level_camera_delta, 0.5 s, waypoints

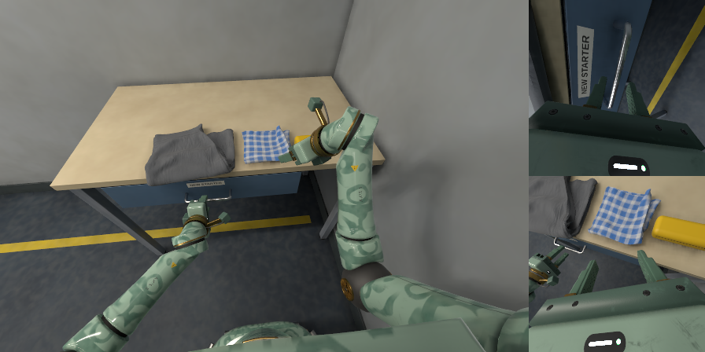R 82 398 398, -38 77 52, 81 0 59, 70. L -205 609 356, -10 52 85, 4 86 -52, 36. Base. Head -6 52. Camera 1317, 0 78 62, 100 0 0

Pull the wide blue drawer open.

R500500500 L497520530 B500500500
